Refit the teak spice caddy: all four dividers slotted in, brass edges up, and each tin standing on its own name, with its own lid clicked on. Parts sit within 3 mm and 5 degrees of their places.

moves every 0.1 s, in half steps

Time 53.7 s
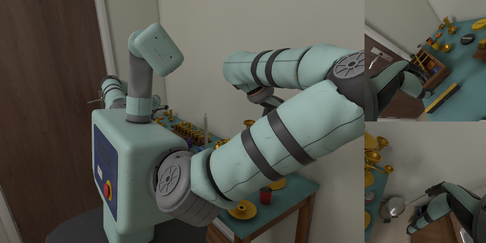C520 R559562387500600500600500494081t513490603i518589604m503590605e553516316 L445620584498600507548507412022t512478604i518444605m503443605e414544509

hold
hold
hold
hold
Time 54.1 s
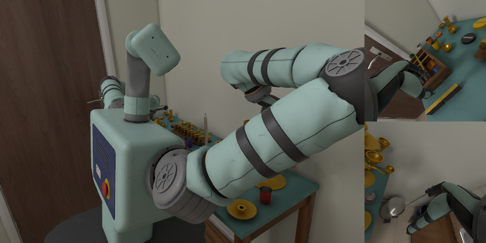C520 R558562388501600500600499494081t513490603i518589604m503590605e553517316 L444621585498600507548507412022t512478604i518444605m503443605e414544510

hold
hold
L488506486503500502500
L479516472508498506500
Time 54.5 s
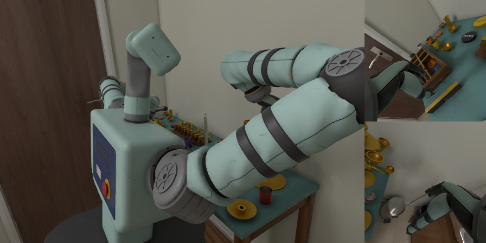C520 R558562388501600500600499494081t513490603i518589604m503590605e553516316 L443622583496600509548509413022t512478604i518444605m503443605e413544509

L473526462512498507500
L472534461512498507500
L480532473506498505500
L491526488
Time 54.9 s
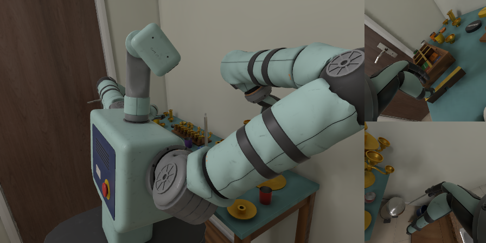C520 R558562387500600500600499494081t513490603i518589604m503590605e553517316 L438629577492598515548517414022t512478604i518444605m503443605e410544508

hold
L501500498
hold
hold
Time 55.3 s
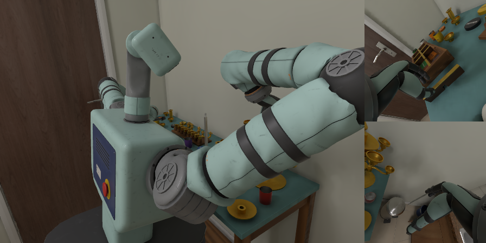C520 R558562388500600500600500494081t513490603i518589604m503590605e553517316 L438631577492599515548517414022t512478604i518444605m503443605e411545509

hold
hold
R500498497 L496506499
L494516501502500501500
L496520499
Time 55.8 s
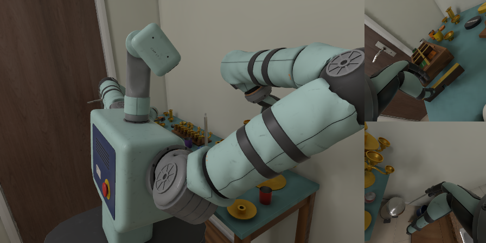C520 R558562388500600500600499494081t513490603i518589604m503590605e553517316 L438632577492599515548517414022t512478604i518444605m503443605e413545510

L498522496
L500520497
L500516497
L500512497
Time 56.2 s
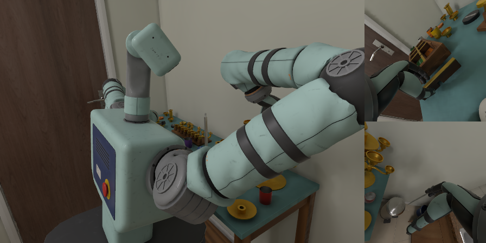C520 R558562388500600500600500494081t513490603i518589604m503590605e553517316 L437638578491598515548518414022t512478604i518444605m503443605e416547511

L500508497
hold
hold
L500496497
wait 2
Lt500497500i500501500m500502500
Lt500495500i500504500m500504500
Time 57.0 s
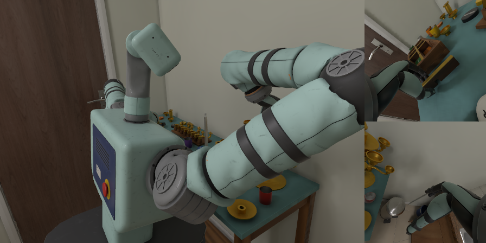C520 R558562388500600500600500494081t513490603i518589604m503590605e553517316 L437640577491598515548518414021t512477604i518444605m503444605e416548512

Lm500504500
Lt500496500i500504500m500504500
Lt500496500i500504500m500504500
Lt500496500i500504500m500504500
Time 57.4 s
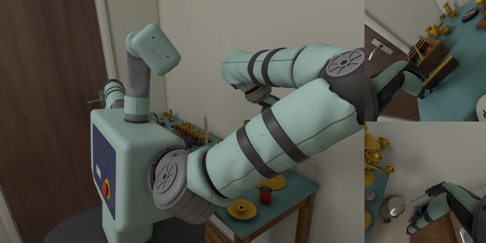C520 R558562388500600500600500494081t513490603i518589604m503590605e553517316 L437640577491598515548518414012t513473604i518448605m503448605e416548512

Lt500496500i500504500m500505500
Lt500496500i500504500m500505500
Lt500501500m501500500
Lt501495498m501501499
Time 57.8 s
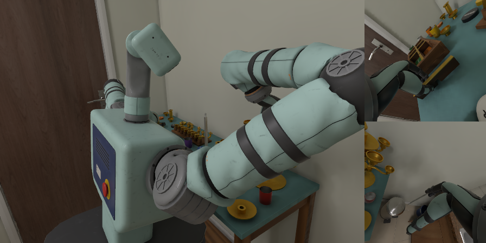C520 R558562388500600500600500494081t513490603i518589604m503590605e553517316 L437640577491598515548518414007t513471605i518452605m503452606e416548512

Lt501489496i499504498m500502498
Lt501485495i499506497m500504498
L500494497i499507497
L500478497i500508497m500505498
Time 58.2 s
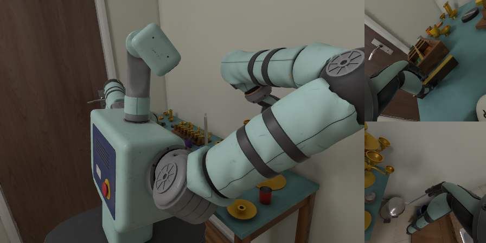C520 R558562388500600500600500494081t513490603i518589604m503590605e553517316 L437640577491598515548518414005t513469604i517452605m503451605e416548512

L500458500
L493436512502498501500
L488422526505498504500
L483424542508496503500
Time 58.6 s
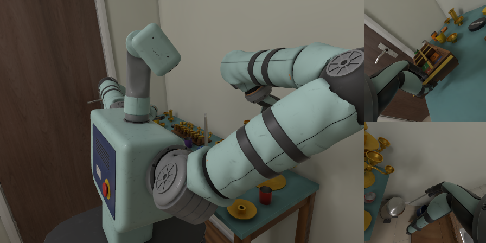C520 R558562388500600500600500494081t513490603i518589604m503590605e553517316 L437630580490598516549519415004t513469604i518452605m503452605e411545509

L477434558509496504500
L467458570508498503500
L459482574505498504500
L457504570
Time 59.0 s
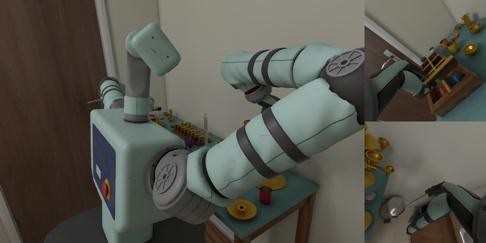C520 R558562388500600500600499494081t513490603i518589604m503590605e553517316 L429619596487597521550524417004t513469604i518452605m503452605e414545510

L463518560
L476524535
L490522513
L497512500
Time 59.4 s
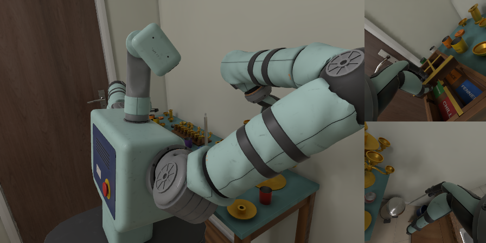C520 R558562388500600500600499494081t513490603i518589604m503590605e553517316 L424624605487597521550525417004t513469604i518452605m503452605e421551514

hold
hold
hold
hold
L498506496506500502500
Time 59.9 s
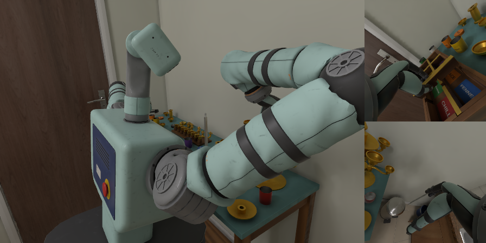C520 R558562388500600500600499494081t513490603i518589604m503590605e553517316 L424625605487597521550525417004t513469604i518452605m503452605e421551514

L499512494512502504500
L501510496509502502500
L501506496
L498504496
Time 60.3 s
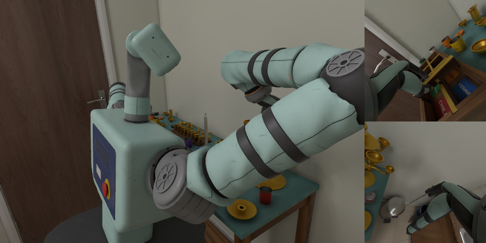C520 R558562388500600500600500494081t513490603i518589604m503590605e553517316 L424628605485595527549530418004t513469604i518452605m503452605e422552514

L498502496
L498500493
L496500492
L498500493498500499500
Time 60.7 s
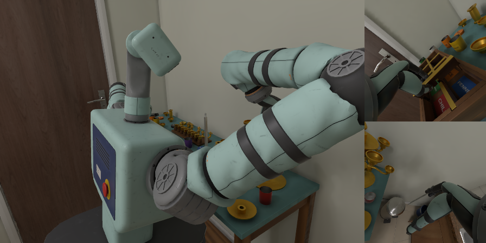C520 R558562387500600500600500494081t513490603i518589604m503590605e553517316 L424628604485595527549531418004t513469604i518452605m503452605e421552514

L500500493497500498500
L501502496489500494500
L497500500483500490500
L495502504480500487500
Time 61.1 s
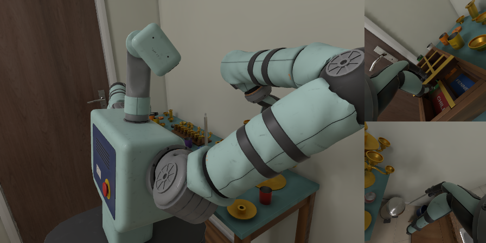C520 R558562388500600500600499494081t513490603i518589604m503590605e553517316 L424629604490598520550522416004t513468604i518452605m503451605e421552514

L496504505480500487500
L499500502486500492500
L498496499495500496500
hold
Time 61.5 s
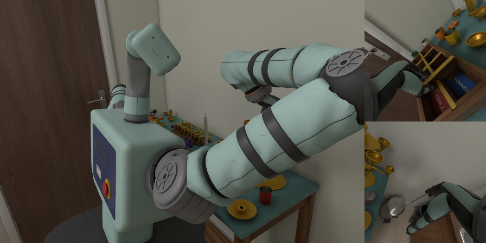C520 R558562388500600500600499494081t513490603i518589604m503590605e553517316 L423631604496599509551510415004t513469604i518452605m503452605e423555515

L500494497
hold
hold
hold
L500498497495500496500
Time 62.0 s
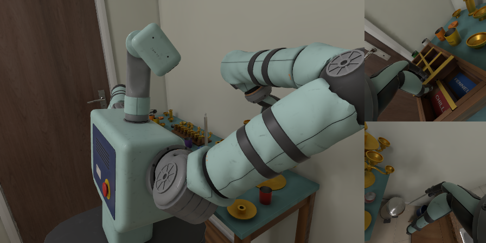C520 R558562388500600500600500494081t513490603i518589604m503590605e553517316 L423631604496599509551510415004t513469604i518452605m503452605e423555515

L498500499493500492500
L498504499
L501506498
hold
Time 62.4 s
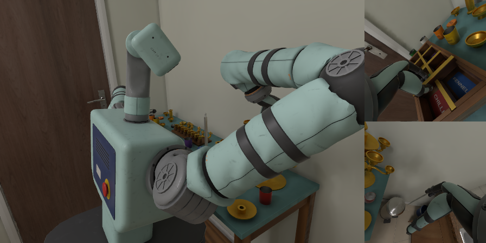C520 R558562388500600500600499494081t513490603i518589604m503590605e553517316 L423632605499600506552506415004t513469604i518452605m503452605e424557516

L501496496500500500500
hold
L498496496
hold
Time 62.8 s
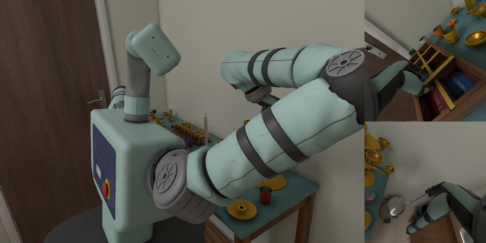C520 R558562388500600500600500494081t513490603i518589604m503590605e553517316 L424633605499600506552506415004t513469604i518452605m503452605e424557516

hold
hold
hold
L500502497
L500508497
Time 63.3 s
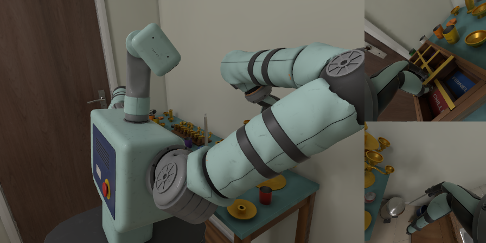C520 R558562388500600500600499494081t513490603i518589604m503590605e553517316 L423633605499600506552506415004t513469604i518452605m503452605e424557516

L500508497
L500506497
L500502497
hold
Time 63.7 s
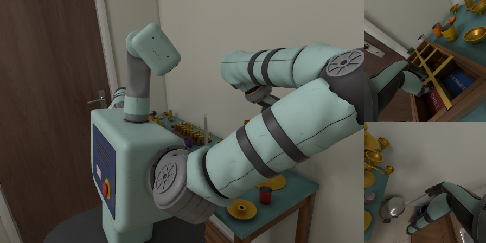C520 R558562388500600500600500494081t513490603i518589604m503590605e553517316 L423635605499600506552506415004t513469604i518452605m503452605e425559516

hold
hold
hold
L500498497t500494498i499504498m500503499
Lt501500500i500501500m500501500
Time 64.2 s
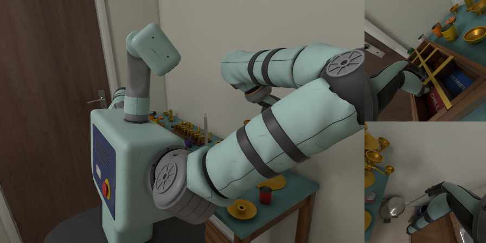C520 R558562388500600500600500494081t513490603i518589604m503590605e553517316 L424635605499600506552506415005t513469604i518452605m503452605e425559516

Lt500501500i500499500m500499500
Lt500501500i500498500m500498500
L500496497t500502500i500498500m500497500
L500490497t500503500i500497500m500497500
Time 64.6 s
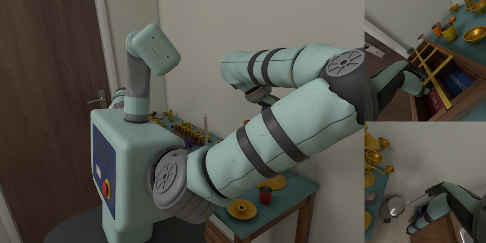C520 R558562388500600500600500494081t513490603i518589604m503590605e553517316 L424636605499600506552506415010t513471604i518449605m503449605e425559516

L500472497t500509500i500492500m500492500
L503456492t500514500i500486500m500487500
L519452472500506500500t500517500i500482500m500483500
L537456450500512500500t500519500i500481500m501482500
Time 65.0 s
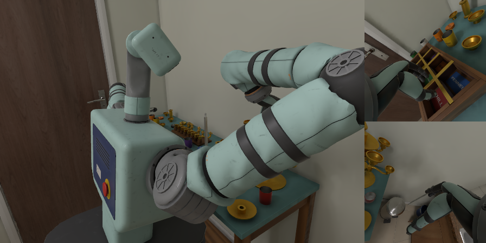C520 R558562388500600500600500494081t513490603i518589604m503590605e553517316 L427628601499600506549506413040t513486605i518434605m503434605e421553514

L553472432498516499500i500488500
L564492421497518500500
L568502416496518499500
L569504414496520499500
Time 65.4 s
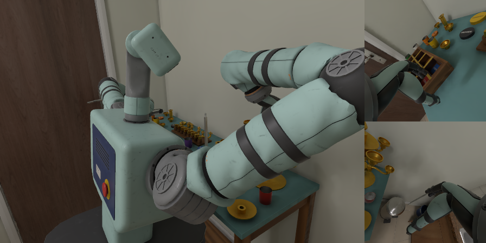C520 R558562388500600500600500494081t513490603i518589604m503590605e553517316 L439626587500600506539505408059t513497605i518425605m504425605e412545509

L571504416496520499500
L568504416496520499500
L568502416497520500500
L568504416497520500500
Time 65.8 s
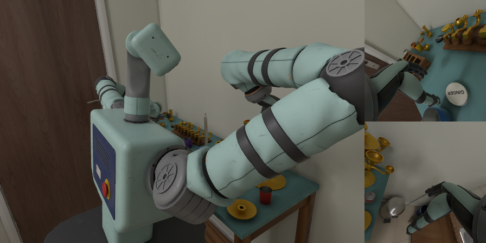C520 R558562388500600500600500494081t513490603i518589604m503590605e553517316 L456627567500600504523504403060t513497605i518425605m504425605e409543507

L570504417496520499500
L570504417496520499500
L569504414497520500500
L569504414497520500500e532502514
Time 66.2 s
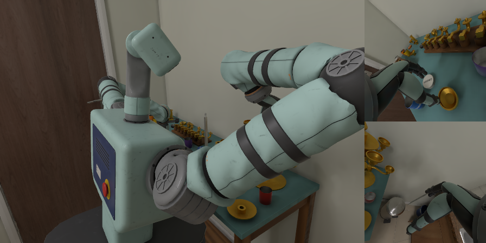C520 R558562388500600500600500494081t513490603i518589604m503590605e553517316 L471629549500600503508503400060t513497605i518425605m504425605e411544509

L568504416496520502500
L568502419496520502500
L562506424497518500500
L553510432497516500500
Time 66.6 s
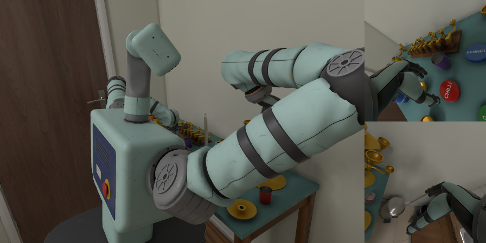C520 R558562388500600500600500494081t513490603i518589604m503590605e553516316 L486631532500600501493501400060t513497605i518425605m504425605e421545512

L534518458
L513524482498504499500
L502516494
hold
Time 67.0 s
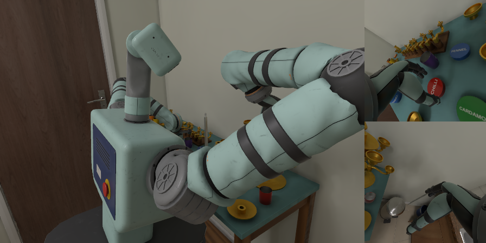C520 R558562388500600500600500494081t513490603i518589604m503590605e553516316 L489635529500600500490500400060t513497605i518425605m504425605e426547515

hold
hold
hold
L498514499
L498528499
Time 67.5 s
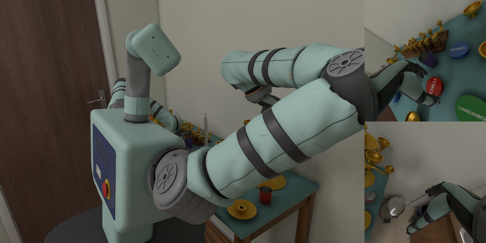C520 R558562387500600500600500494081t513490603i518589604m503590605e553516316 L489637529500600500490500400060t513497605i518425605m504425605e427548515

L500530500e525510506
L500524500
L498512499
hold
